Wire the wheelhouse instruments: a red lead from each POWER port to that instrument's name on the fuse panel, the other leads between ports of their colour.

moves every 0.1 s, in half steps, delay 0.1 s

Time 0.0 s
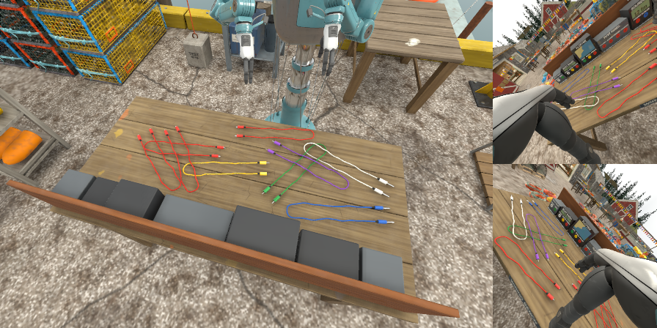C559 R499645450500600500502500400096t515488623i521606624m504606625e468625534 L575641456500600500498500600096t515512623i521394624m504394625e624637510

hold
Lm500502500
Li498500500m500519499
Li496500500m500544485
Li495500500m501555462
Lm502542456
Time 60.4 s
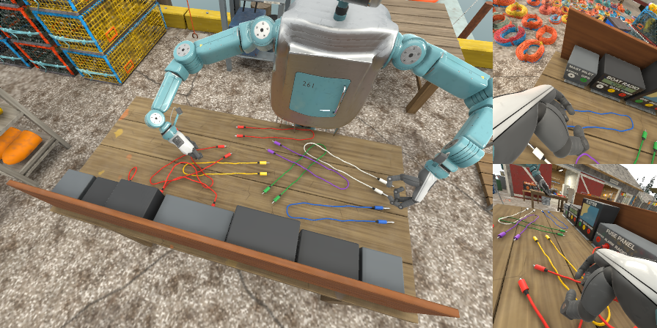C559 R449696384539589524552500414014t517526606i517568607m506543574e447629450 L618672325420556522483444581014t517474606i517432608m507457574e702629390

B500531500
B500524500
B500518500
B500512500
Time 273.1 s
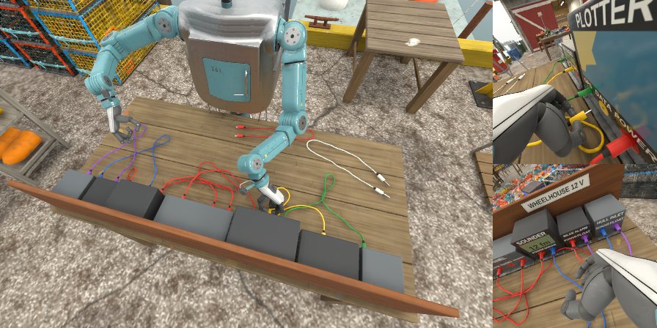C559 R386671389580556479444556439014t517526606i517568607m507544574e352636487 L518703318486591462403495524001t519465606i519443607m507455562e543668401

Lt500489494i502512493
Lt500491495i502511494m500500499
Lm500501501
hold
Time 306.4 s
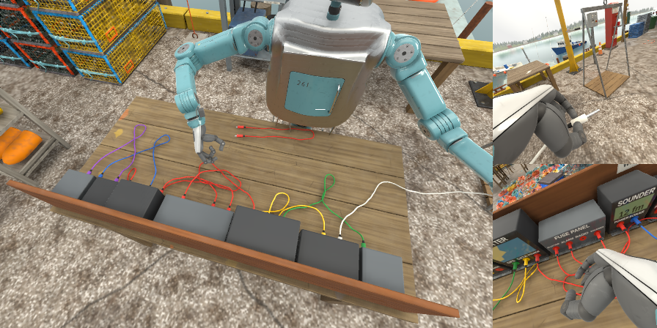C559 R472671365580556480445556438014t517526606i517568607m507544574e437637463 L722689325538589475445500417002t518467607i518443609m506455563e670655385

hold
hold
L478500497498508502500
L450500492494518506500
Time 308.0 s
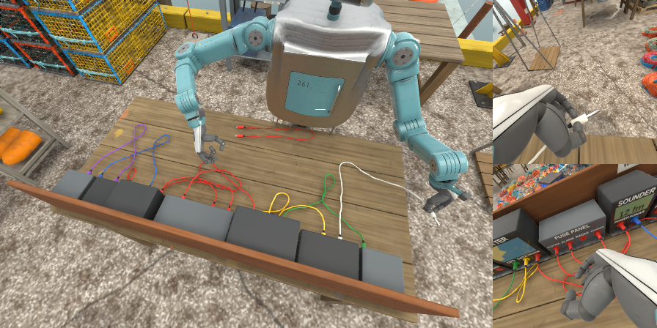C559 R473671364580556480445556438014t517526606i517568607m507544574e437637462 L649689313469585459409460487002t518466608i519443609m506455563e654672393

L383524480503542520500t503475482i506523482
L387526478503540520500
L405534471503534516500
L427540462504524512500
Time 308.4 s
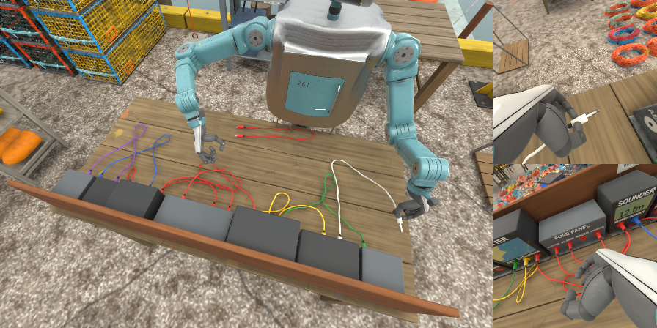C559 R472671364580556480445556438014t517526606i517568607m507544574e437637462 L621695308445580476417447514002t518466608i518443609m506455563e645673388

L456538450502514506500
L478532447
L491520456
L495508468
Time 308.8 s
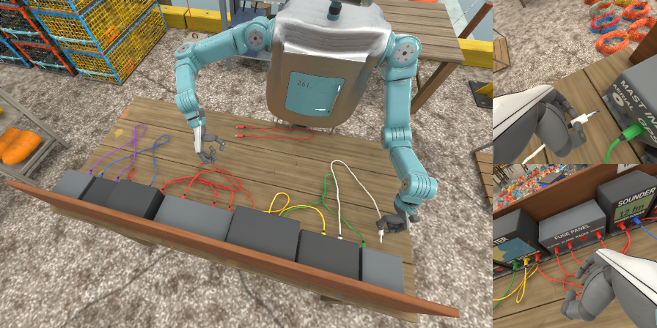C559 R473671364580556480445556438014t517526606i517568607m507544574e438636462 L614702300441578481419444519002t518466608i518443609m506455563e639670382

L499500484t502477483i505522483
L500500494t502480486i505519486m500500499
Lt501484489i503515490m500499498
Lt501488492i503512493m500500499
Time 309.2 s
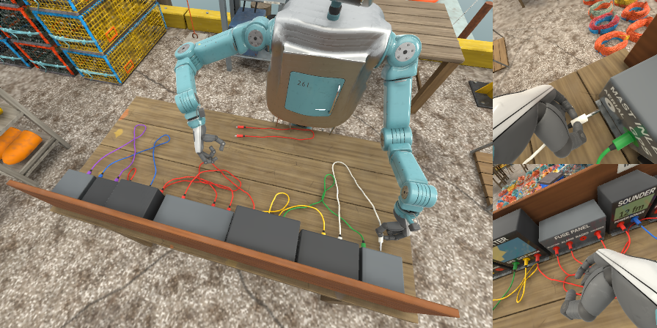C559 R473671364580556480445556438014t517526606i517568607m507544574e438636462 L614702296441578480419444519003t518466608i518443609m506455562e638669380

hold
Lm500501501
hold
hold
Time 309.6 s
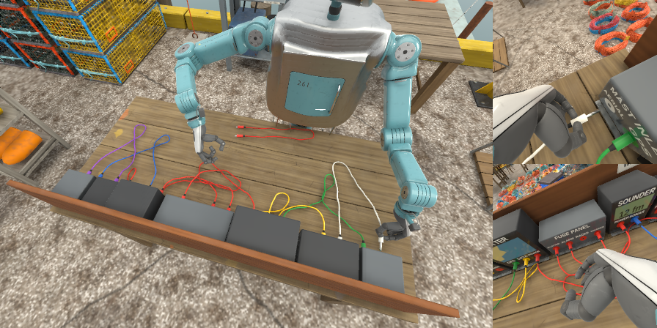C559 R473671364580556480445556438014t517526606i517568607m507544574e438637462 L614702296441578480419444519002t518466607i518443609m506455562e638669380

L498500494496500502500
L496500488492500504500e506500502
L495500482490500504500
L495500480492500502500
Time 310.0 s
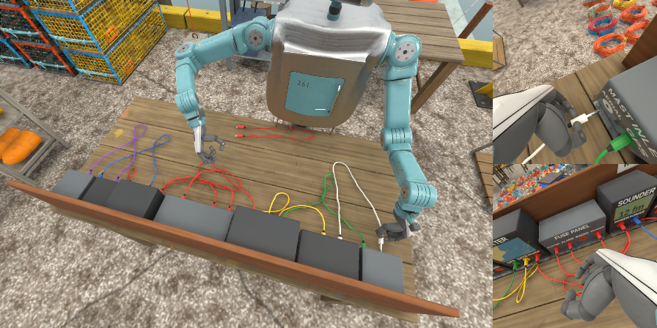C559 R473671364580556480445556438014t517526606i517568607m507544574e438636462 L613702294440576476420444522002t518466607i518443609m506455562e638669380

L495500480
L495498482
L496500486
L498500490
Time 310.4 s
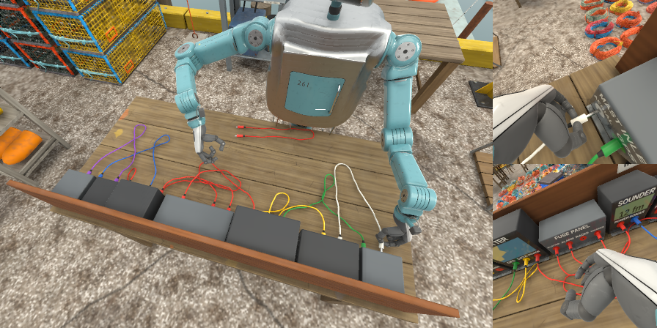C559 R473671364580556480445556438014t517526606i517568607m507544574e438636462 L612702290440576475420444523002t518466607i518443609m506455562e637668378

hold
hold
L500500500
hold
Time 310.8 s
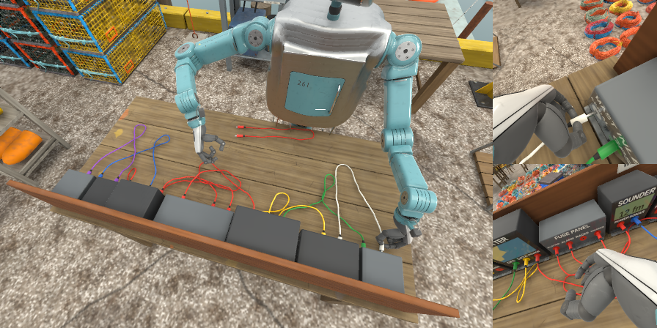C559 R473671364580556480445556438014t517526606i517568607m507544574e438636462 L612702289440576475420444523002t518466607i518443609m506455562e637667377

hold
hold
L498500496
L496500492
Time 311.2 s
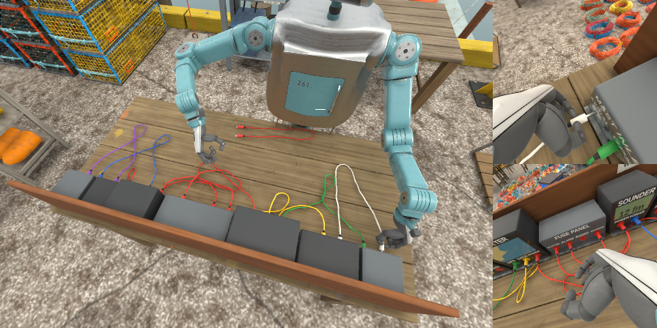C559 R473671364580556480445556438014t517526606i517568607m507544574e438636462 L612702289440576475420444523002t518466607i518443609m506455562e636667377

L494500486t500489494i503513491
L493498480t501486492i503515489
L493498480t502484491i504517488m500500501
L493500482t503482489i504519486
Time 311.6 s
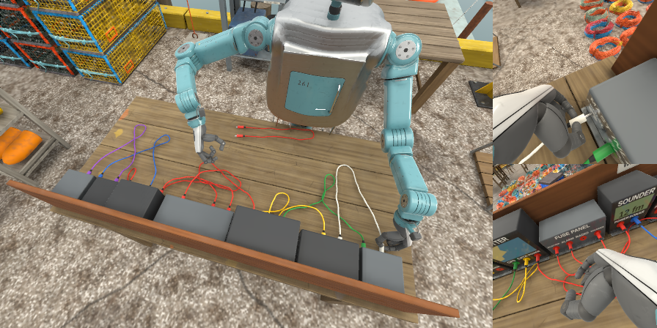C559 R473671364580556480445556438014t517526606i517568607m507544574e438636462 L611702286440576475420444522002t516466606i519443609m506455562e635665375

Lt504479487i505521483
Lt504477485i505523481
Lt505477484i506524480
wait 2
L496496490
L495496484
L491496476
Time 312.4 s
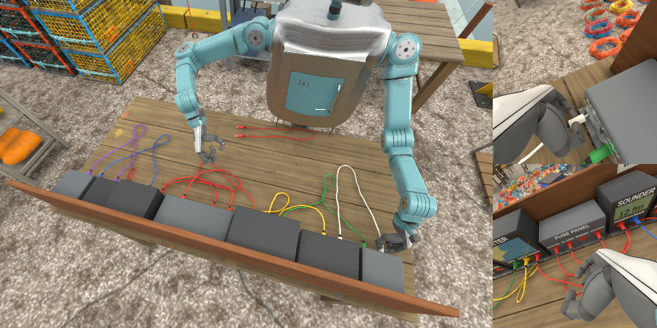C559 R473671365580556480445556438014t517526606i517568607m507544574e438636462 L611703286440576476420444522001t515465606i518443609m506455563e634665374

L489494470
L489494470
L493494478
hold
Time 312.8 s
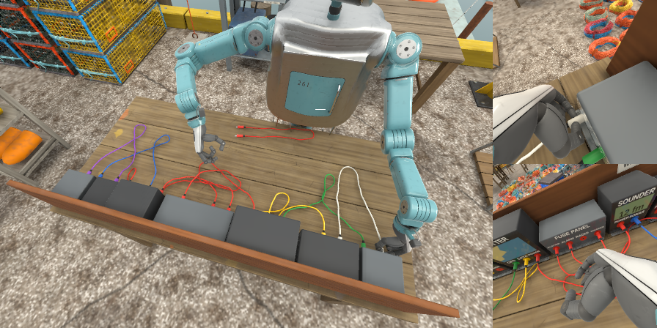C559 R473671365580556480445556438014t517526606i517568607m507544574e438636462 L610703283440576476420444522001t515465606i518443609m506455563e632662371

hold
hold
L498496494t503487493i503513492
L502498504t501500500i500501500
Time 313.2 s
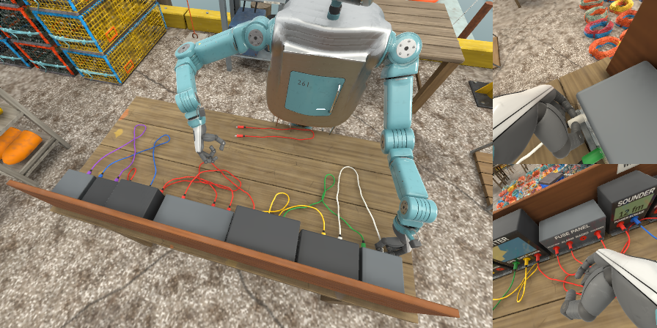C559 R473671365580556480445556438014t517526606i517568607m507544574e438636462 L610702283440576475420444522001t515465606i518443609m506455563e632663372

L502500504t500501500i500499500
L500500504500502500500t500502500i500498500
Lt499503500
Lt500503500i500498500
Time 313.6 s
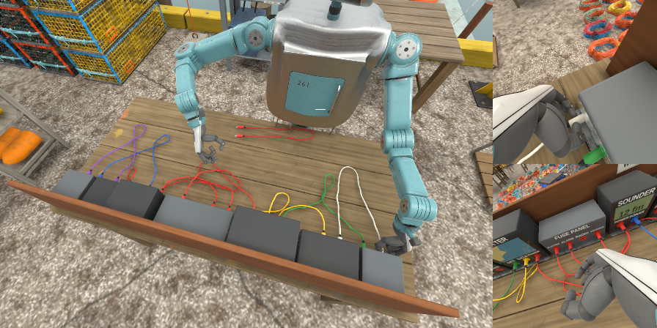C559 R472671364580556480445556438014t517526606i517568607m507544574e438636462 L610702284440576475420444523005t515467606i518441610m506455563e633664373

L502494504t500508500i499490498m500501504
L504484510t501507501i499489498m500500506
L505468522t501504500i499493499m500500506
L505456534500504498500t502500500i500499500m500500506
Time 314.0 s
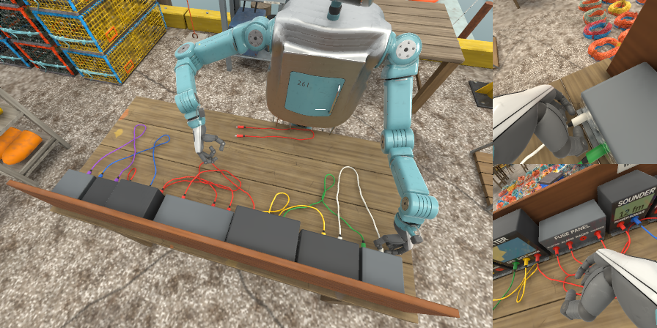C559 R472671364580556480445556438014t517526606i517568607m507544574e438637462 L611699286440576475420444523017t516475607i517431608m506455568e635665374

L490460550496518492500m500501505
L470472559492534486500m500501504
L450490564489550480500e529522535
L436500564485562477500
